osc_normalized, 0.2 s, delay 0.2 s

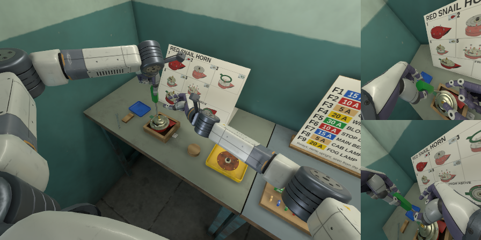R 593 296 164, -4 95 -31, 100 4 0, 23, tips 15 21 124, 16 73 126, 7 44 74, -10 40 66, -22 39 59. L 594 362 208, 0 0 -100, -71 -70 0, 13, tips 14 -24 124, 18 -59 126, 7 -45 62, -10 -43 56, -22 -42 51. Base. Head 24 48. Camera 123 32 645, 61 27 -74, 41 -91 0

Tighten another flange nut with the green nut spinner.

[0.000, 0.000, 0.000, 0.000, 0.000, 0.000, 0.53, 0.000, 0.000, 0.000, 0.000, 0.000, 0.000, 0.000, 0.000, 0.000, 0.000, 0.000, 0.000, 0.000, 0.000, 0.000, 0.000, -0.003, 0.029, 0.000, 0.000, 0.000, 1.00, 0.009, 0.000, -0.001, 0.000, 0.000, 0.000, 0.000, 0.000, 0.000, 0.000, 0.000, 0.000, 0.000, 0.000, 0.000, 0.000, 0.000, 0.000, 0.000, 0.000]
